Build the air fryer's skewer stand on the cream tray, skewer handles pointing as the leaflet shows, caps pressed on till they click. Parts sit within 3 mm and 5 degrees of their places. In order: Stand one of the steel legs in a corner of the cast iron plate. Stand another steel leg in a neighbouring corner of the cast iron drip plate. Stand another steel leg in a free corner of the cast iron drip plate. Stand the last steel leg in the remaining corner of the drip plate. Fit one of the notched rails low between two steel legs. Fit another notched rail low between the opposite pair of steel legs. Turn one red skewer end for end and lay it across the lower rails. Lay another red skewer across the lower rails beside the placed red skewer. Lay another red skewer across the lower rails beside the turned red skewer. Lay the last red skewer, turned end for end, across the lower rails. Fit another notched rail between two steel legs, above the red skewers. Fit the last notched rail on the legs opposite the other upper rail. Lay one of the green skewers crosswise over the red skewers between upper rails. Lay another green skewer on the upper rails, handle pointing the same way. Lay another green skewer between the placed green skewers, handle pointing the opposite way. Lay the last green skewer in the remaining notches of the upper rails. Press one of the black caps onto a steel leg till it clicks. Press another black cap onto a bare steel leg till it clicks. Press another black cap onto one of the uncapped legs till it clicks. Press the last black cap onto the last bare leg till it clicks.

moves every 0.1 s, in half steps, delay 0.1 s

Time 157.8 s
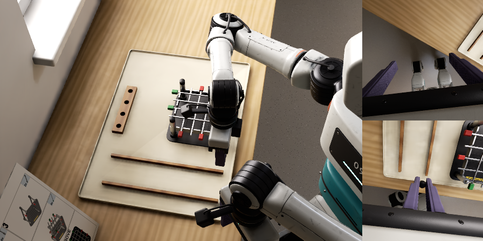C553 R516791445499600499520501598015e527747513 L522754355500600500456500590128e584698313

R505492622
R503500591
R501502559
R501510528
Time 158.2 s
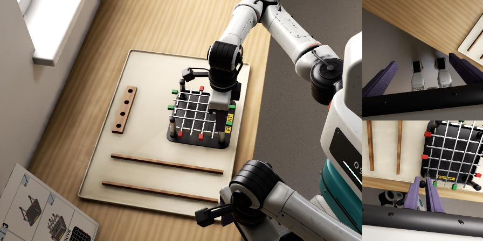C553 R517791463500600500520500598015e548742528 L522753355500600500456500590128e584698313

R501516508
R500512500
hold
hold
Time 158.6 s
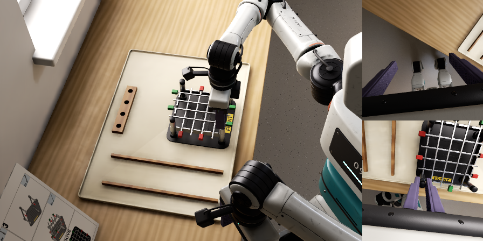C553 R517793463500600500520500598015e550741528 L522753355500600500456500590128e584698313

hold
R500506500
R500512500
R500514500
R498510500
